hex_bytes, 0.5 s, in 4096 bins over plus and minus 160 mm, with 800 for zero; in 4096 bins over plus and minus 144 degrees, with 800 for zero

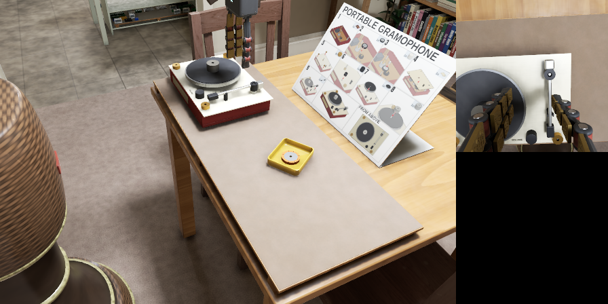R 33 466 946, 0 100 1, 41 0 -91, 57. Base. Camera 658, 0 65 76, 100 0 0

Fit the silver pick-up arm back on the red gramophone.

56F4EA62A7FD7FD800184800800800
